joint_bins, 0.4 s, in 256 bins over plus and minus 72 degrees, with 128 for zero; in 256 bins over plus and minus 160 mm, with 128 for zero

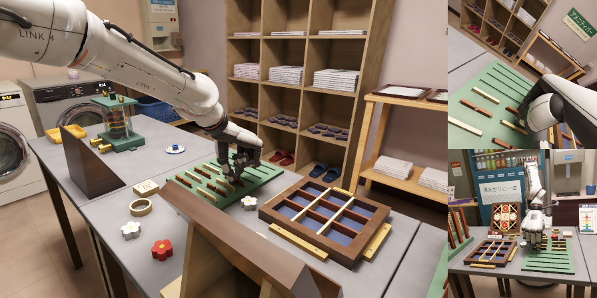R joints -13 22 96 -31 33 26, 732 135 33, 0 0 -100, 100 -8 0, 0, tips 21 55 176, 23 77 178, 9 61 101, -14 57 90, -30 57 81. Torso joints 303. Base. Camera 237 -324 416, 64 65 -40, 71 -71 -2

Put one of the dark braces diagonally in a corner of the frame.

128 127 127 129 130 126 0 128 128 128 128 128 128 128 128 123 128 129 124 128 129 125 128 128 128 128
